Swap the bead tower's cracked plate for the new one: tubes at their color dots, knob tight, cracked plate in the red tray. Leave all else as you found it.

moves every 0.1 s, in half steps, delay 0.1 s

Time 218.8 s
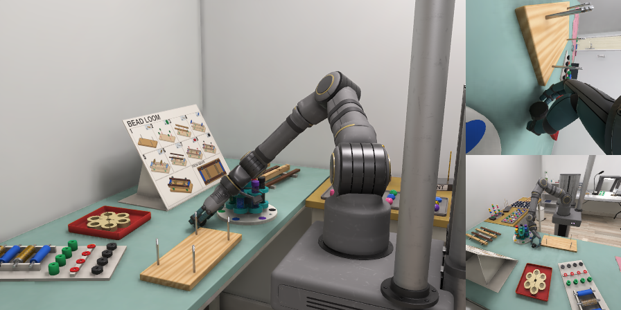C513 R478620555451576543440507420045t513510605i517568605m503568605e563528526

hold
Rt500505500i500495500m500495500
hold
Rt500505500i500495500m500495500
Rt500504500i500495500m500495500
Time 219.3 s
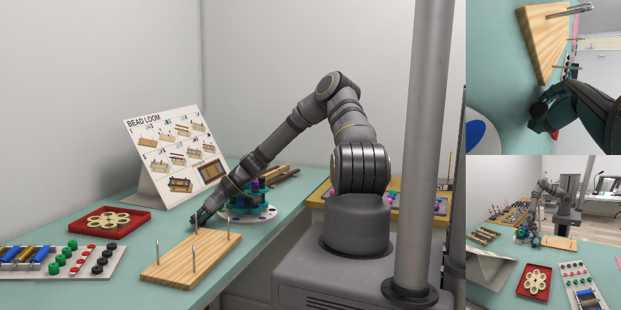C513 R478620555451576543440507420037t513514605i517564605m504564605e563528526

Rt500504500i500496500m500495500
Rt500504500
Rt500505499m500499499
Rt501512498i500494499m500498499
Rt501517496i500490497m500496498
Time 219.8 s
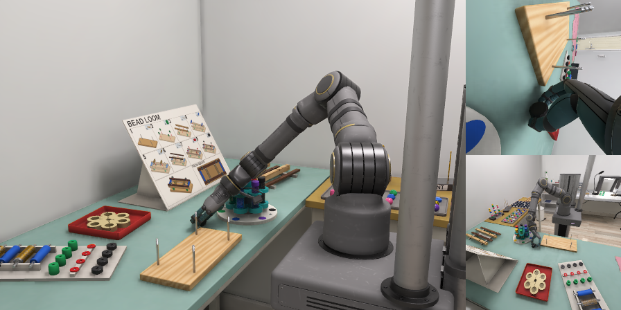C513 R478620555451576543441507420032t513516605i517561605m503561605e563528526

Rt501515496
R500488500t501516496i500488497m500493498
R500468500e509484489
R496454500496506495500t501513497i499491498m500494499e505472482
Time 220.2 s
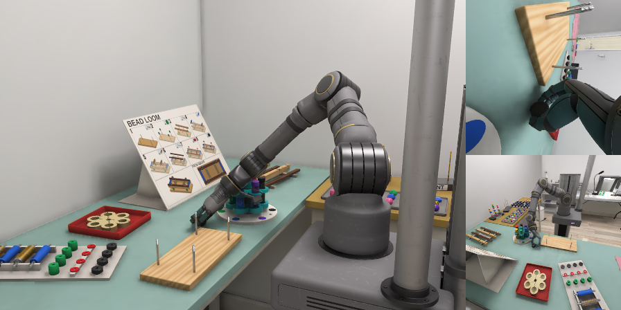C513 R478620555451576543441507420030t513518604i518560605m503561605e563528526

R492456498487516486500t500511498i499493499m500495499e486464476
R484464496480524478500e458458472
R477474492476528473500
R472482489473530474500m501496499
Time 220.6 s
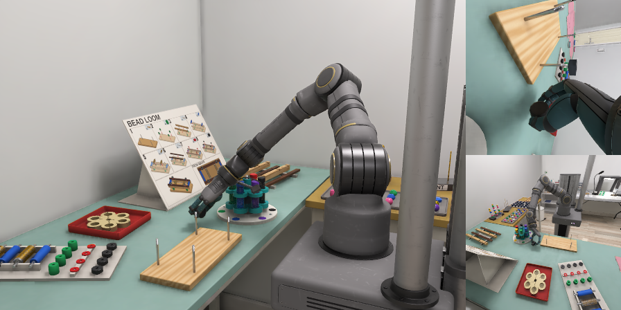C513 R477613554459582541436506424030t513517604i518560605m503560605e562522522

R468488487471532475500
R467492489470532476500
R466494488470532476500
R467496489469530478500
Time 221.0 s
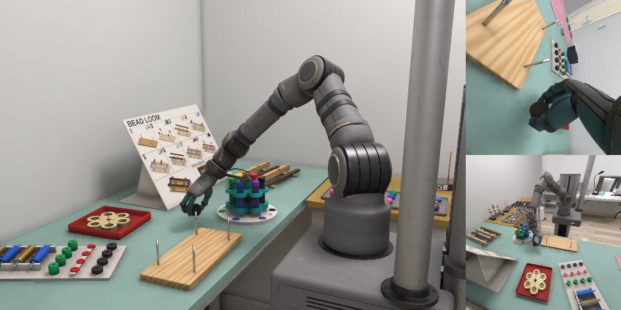C513 R473611552479592532424505435030t513517604i518560605m504561605e550518518

R468500487468530480500
R470502488467530482500
R470502488466530483500
R469504490466530483500
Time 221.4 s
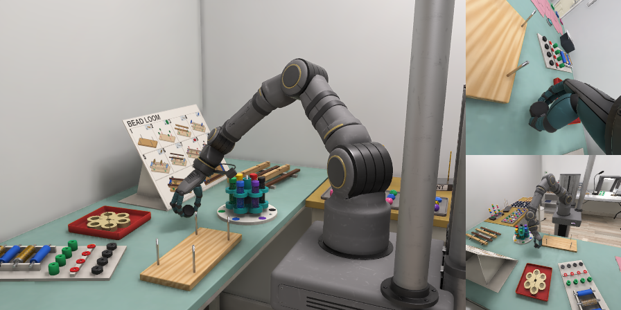C513 R468611550495598517414505449030t513517604i518560605m504561605e541520516

R469504490465530485500
R469506490464530487500
R472506489465530490500
R472506489464530491500
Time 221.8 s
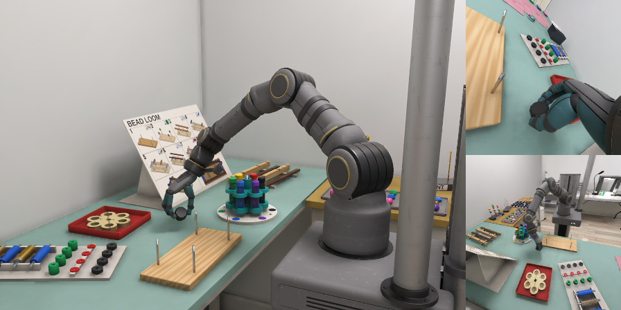C513 R463612547506600496407504464030t513517604i518560605m504561605e534525516

R473506492463530493500
R471506491462530495500
R473506492462530495500
R474508490463530497500
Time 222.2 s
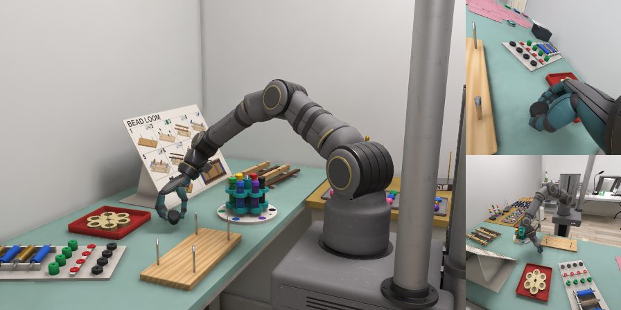C513 R459613545508596473402503480030t513517604i518560605m504561605e531531518

R475508491463528497500
R476508489462528499500
R476508489462528502500
R476508489461530504500
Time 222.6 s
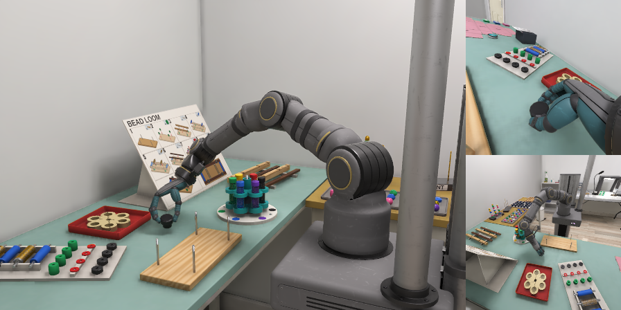C513 R454614542503588452400502496030t513517604i518560605m504561605e529538520

R480508491463530505500
R483506493462528506500
R489506496461528508500
R494504499468524508500t502512498
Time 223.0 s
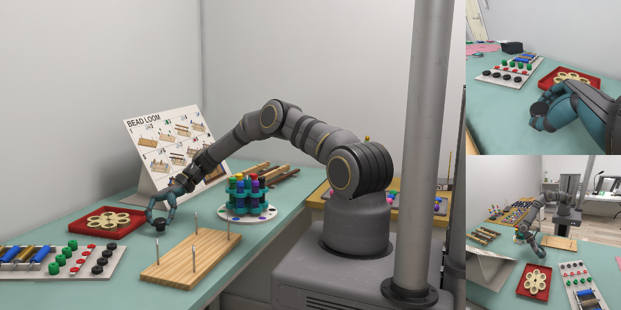C513 R450615540492575434401501513030t513517604i518560605m504561605e530543523

hold
hold
hold
hold
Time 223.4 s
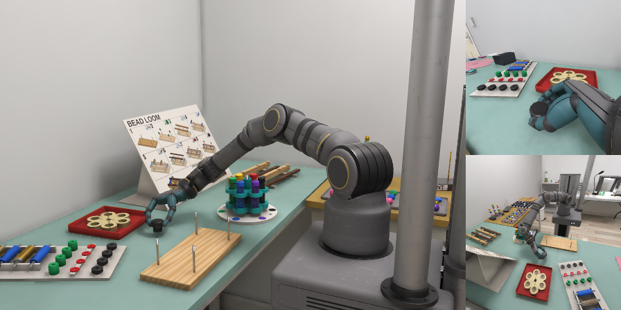C513 R449615540482565426403500523030t513517604i518560605m504561605e532546524

R499508497507500504500
R499516497514500508500
R499520497514500508500
R501518498
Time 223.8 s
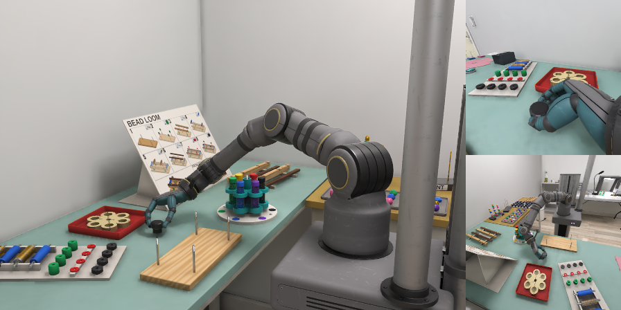C513 R449616539481567428403498523030t514517604i518560605m504561605e532546525

R500512500
R500506500
R500502500
hold
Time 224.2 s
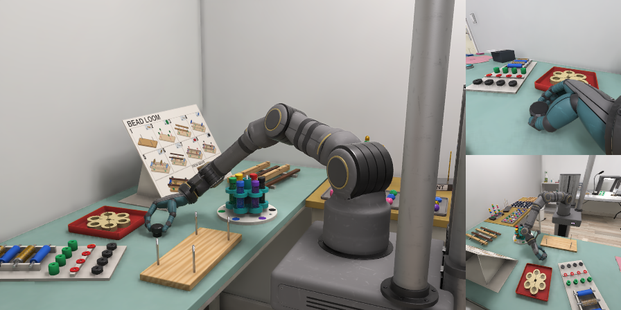C513 R449619539480569430403495523030t514517604i518560605m504561605e533546525

Rt499511498i500492498
Rt499512497m500495499
Rt499506499i500496499m500498499
Rt501500500i499500500m500501500
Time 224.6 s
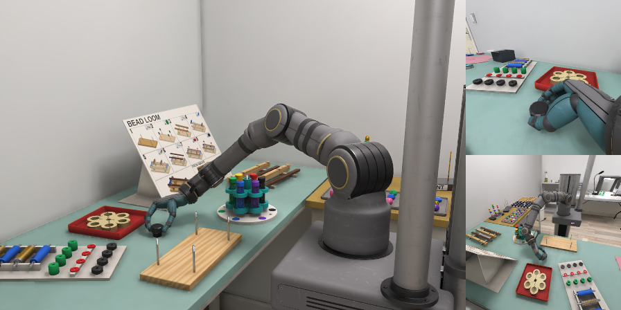C513 R449619539480569430403495523030t514517604i518560605m504560605e533546525

Rt500499500i500501500
Rt500498500i500502500m500502500
Rt500498500i500502500m500502500
Rt500497500i500503500m500503500
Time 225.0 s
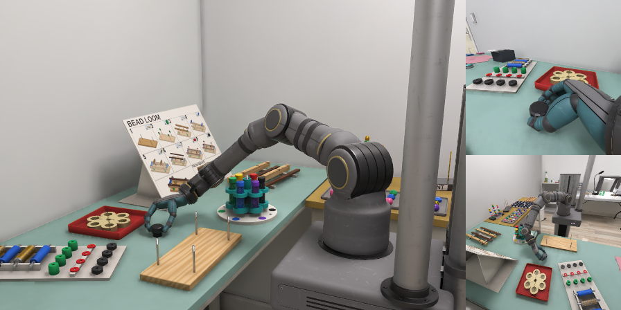C513 R449619539480569430403495523033t515516604i518562605m504562605e533546525

Rt499494500i500506500m500506500
Rt499495500
Rt498497500
hold
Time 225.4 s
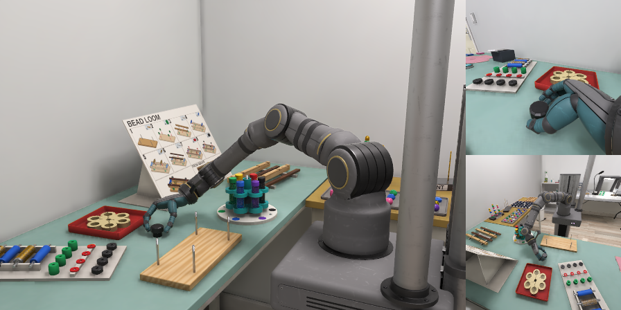C513 R449619539480569430403495523043t514511605i518567605m504567605e533546525

hold
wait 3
R500498500508500498500
R499496497522502494500
R498496495534502489500
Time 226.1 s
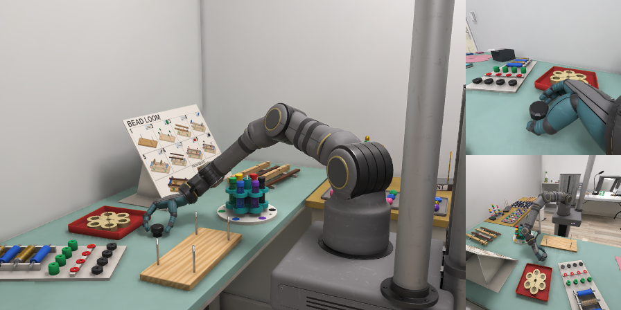C513 R449619539480570432403495523046t513510604i518568605m504569605e533546525

R499494493542502487500
R499496493544502486500
R499494493544502486500
R499496493544502486500
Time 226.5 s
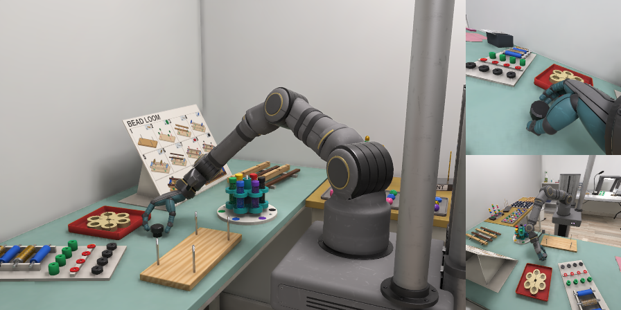C513 R449619539485586451403496523046t513510604i518568605m504569605e532536521

R498496495544500486500
R499496493544500486500
R499496493544500486500
R498496492544500486500
